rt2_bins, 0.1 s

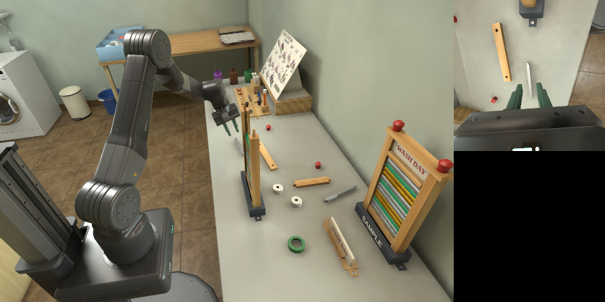R 441 504 141, 25 3 -97, -96 -13 -26, 28. Base. Camera 357 -487 814, 4 78 -62, 99 -12 -9

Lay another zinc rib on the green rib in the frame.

0 129 131 124 128 128 128 189 128 128 128
